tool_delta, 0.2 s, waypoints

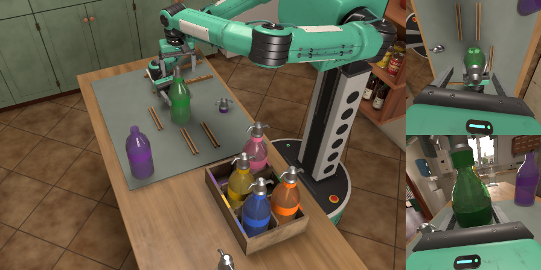R -102 940 1122, 47 0 -88, -88 0 -47, 77. L -99 813 1126, 0 100 0, -98 0 -21, 94. Base. Camera 1055, -1 71 70, 100 2 0

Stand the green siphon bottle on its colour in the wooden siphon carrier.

R499499500500500500491 L500501500499500500500 B500500500
